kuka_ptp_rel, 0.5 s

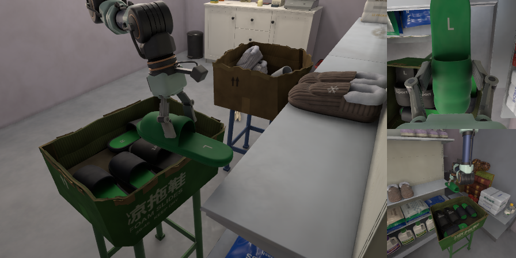R joints -25 -17 114 7 -82 -25, 255 149 974, 18 21 -96, 77 -64 0, 70. Torso joints 508. Base. Camera 811 123 1306, -85 8 -52, 11 99 -2

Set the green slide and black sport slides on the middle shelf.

PTP_REL {A1 -4.62, A2 8.20, A3 -7.12, A4 -1.20, A5 -0.59, A6 4.72}
GRIP(62.0)
SET_base({forward 0.0, left 0.1, turn_left 0.00})
